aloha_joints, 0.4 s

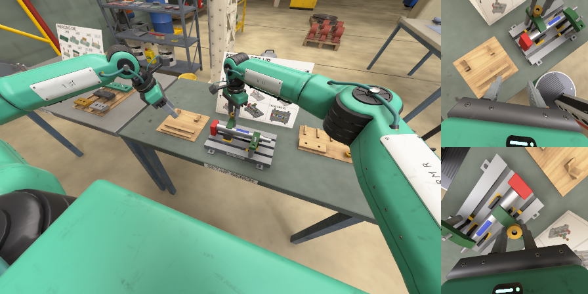R joints 94 -12 -98 50 -82 85 -82, 653 172 118, 0 -1 -100, 59 81 0, 31. L joints 102 83 -95 121 -82 70 -7, 509 375 191, 30 -30 -90, -71 -71 0, 55. Torso joints 634. Base. Camera 126 31 559, 59 23 -78, 36 -93 0
[1.782, 1.447, -1.660, 2.105, -1.438, 1.222, -0.131, 0.50, 1.636, -0.216, -1.719, 0.871, -1.426, 1.490, -1.431, 0.28, 0.634, 0.000, 0.000, 0.000]

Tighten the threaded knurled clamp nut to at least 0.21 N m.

[1.782, 1.447, -1.660, 2.105, -1.438, 1.221, -0.131, 0.50, 1.645, -0.215, -1.738, 0.873, -1.403, 1.473, -0.550, 0.01, 0.634, 0.000, 0.000, 0.000]
